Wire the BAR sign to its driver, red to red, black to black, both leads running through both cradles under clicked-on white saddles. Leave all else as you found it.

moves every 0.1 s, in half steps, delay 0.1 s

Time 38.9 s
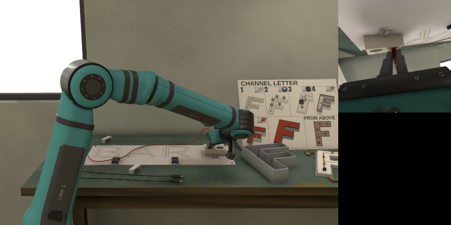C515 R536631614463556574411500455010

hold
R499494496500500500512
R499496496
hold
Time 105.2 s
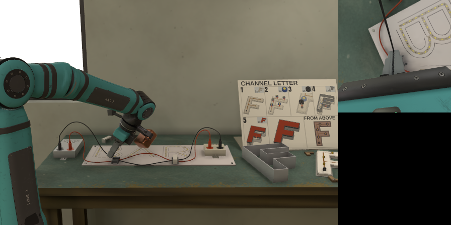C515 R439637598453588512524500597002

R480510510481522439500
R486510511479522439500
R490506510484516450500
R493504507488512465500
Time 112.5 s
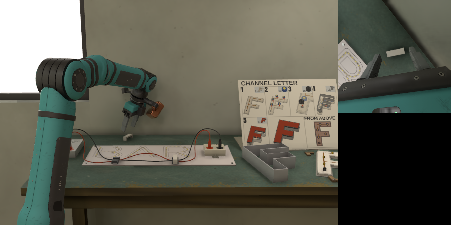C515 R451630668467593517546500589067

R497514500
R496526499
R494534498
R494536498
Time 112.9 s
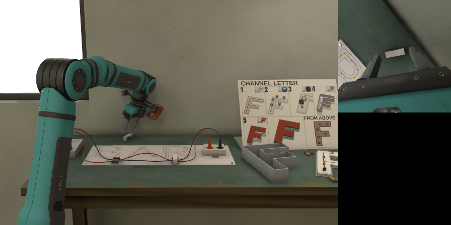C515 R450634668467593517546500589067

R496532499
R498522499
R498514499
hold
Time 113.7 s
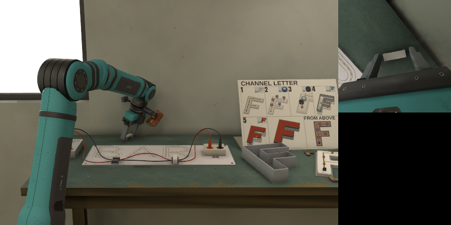C515 R450640668467593517546500589066

R498496499500500500460
R498498499500500500490
R500498497500500500490
R500498497500500500490
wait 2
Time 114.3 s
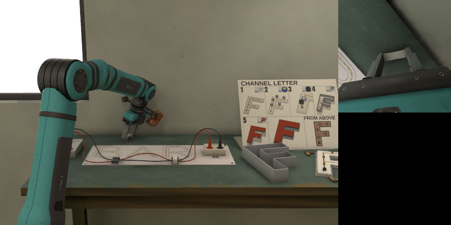C515 R450640668467593517546500589051

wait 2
R497488497
R497478495
R495460478501498498500
R496452455501494498500
R494452420500486500500
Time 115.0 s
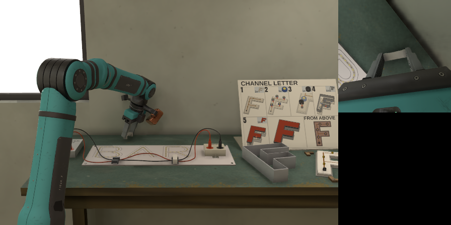C515 R450636666467593517545500589051

R494462390500482500500
R492476367500478500500
R493486356500476500500
R491494353499476499500
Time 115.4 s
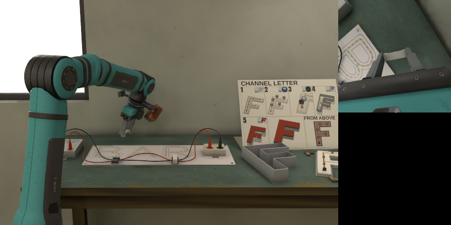C515 R449630647465593514535499594051

R491498353499476499500
R490500355499476498500
R493500360499476498500
R493502373497476500500
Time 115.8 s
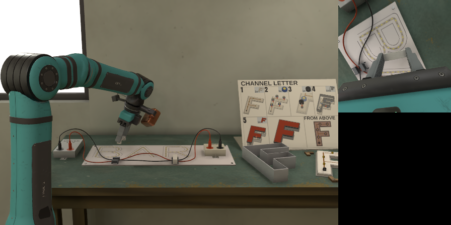C515 R448630621464593509521499598051

R493506388498476501500
R493510407498476501500
R494512422500478500500
R496508443499482498500
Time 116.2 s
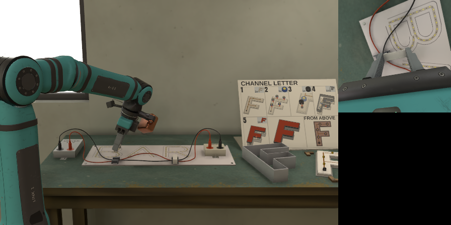C515 R447632602462593503507499600051

R497504459499488498500
hold
R500500489
hold
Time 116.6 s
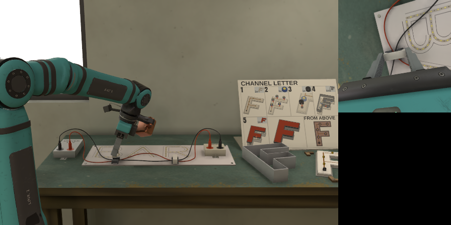C515 R446633595463593500500500600051

R499498498
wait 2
R499500498
R499504498
R500508500
R500512500501498502500
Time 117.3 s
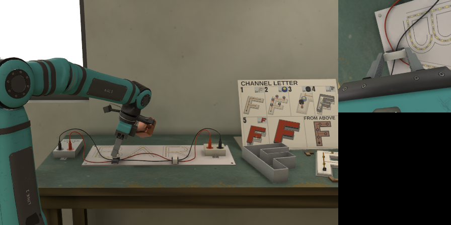C515 R446634595463593500500500600051

R500516500
R499516498
R499516498
R499516498
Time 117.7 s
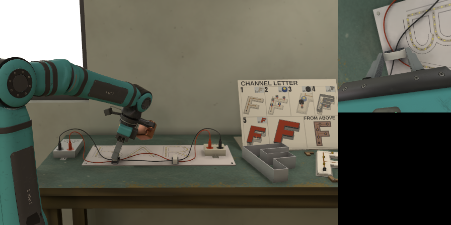C515 R446636595462593500499500600051

R497520499
R499522498
R499524498
R499512498
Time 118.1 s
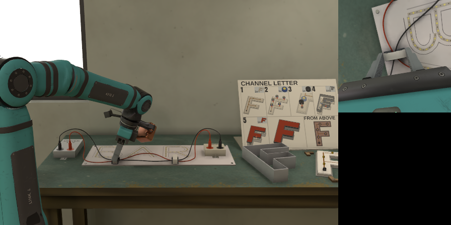C515 R446639595462592500499500600051

hold
hold
R499508498
R499504498
R499498498
R499494498
hold
R499492498
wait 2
R499496498499500498513
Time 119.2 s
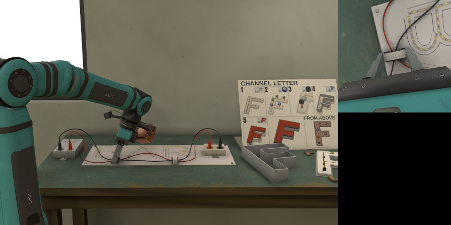C515 R446639595462593500499499600051

hold
R499498498
hold
hold
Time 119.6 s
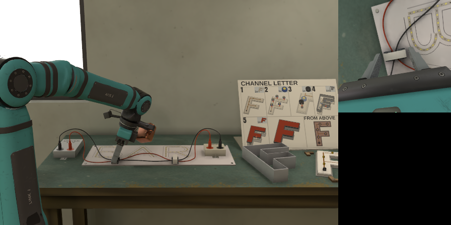C515 R446639595463593500499500600064

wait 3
R499488498
R499474498
R499446492
R498420484
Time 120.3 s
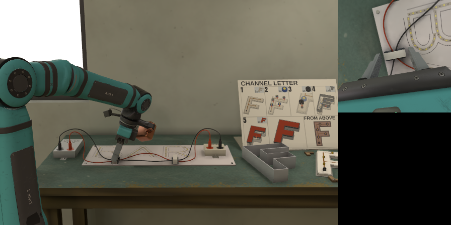C515 R446635595463593500499500600064

R499394470
R499384461
R498398464
R497426473
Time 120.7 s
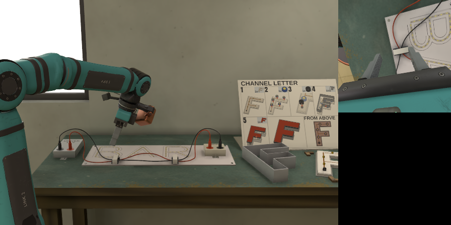C515 R446616590463593500499499600064

R498460484
R499482492
hold
hold
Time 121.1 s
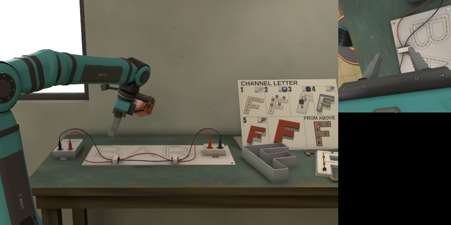C515 R446611588463593500499500600064

hold
hold
hold
hold
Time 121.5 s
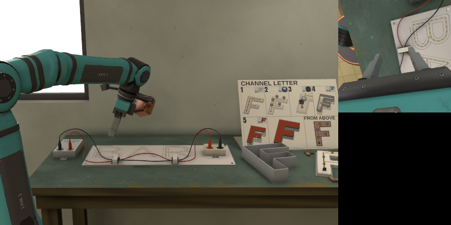C515 R446611588463593500499500600064

hold
hold
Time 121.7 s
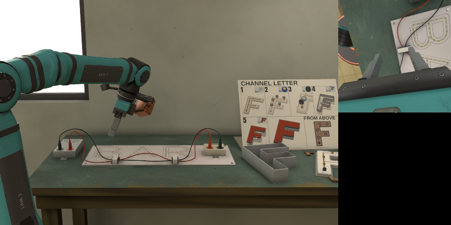C515 R446611588463593500499500600064

hold
hold
hold
hold
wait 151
done
